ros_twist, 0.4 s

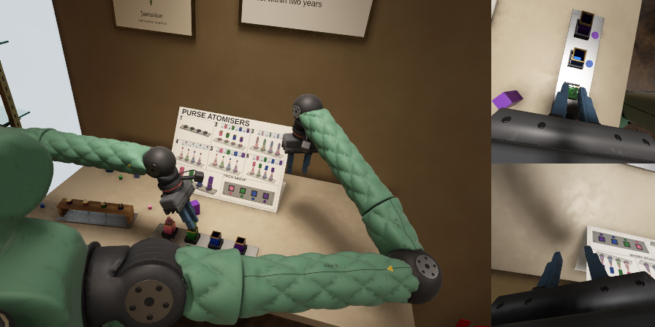R 529 -664 1032, 0 0 -100, 0 100 0, 40. L 424 -326 932, -18 -39 -90, -91 41 0, 17. Base. Camera -342 -317 1638, 82 -17 -54, -16 -99 6

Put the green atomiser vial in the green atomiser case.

right_twist: {linear: {x: 0.000, y: 0.000, z: 0.000}, angular: {x: 0.00, y: 0.00, z: 0.00}}
right_gripper: {position: 0.040}
left_twist: {linear: {x: -0.001, y: 0.001, z: -0.019}, angular: {x: 0.00, y: 0.00, z: 0.00}}
left_gripper: {position: 0.008}
cmd_vel: {linear: {x: 0.000, y: 0.000}, angular: {z: 0.000}}
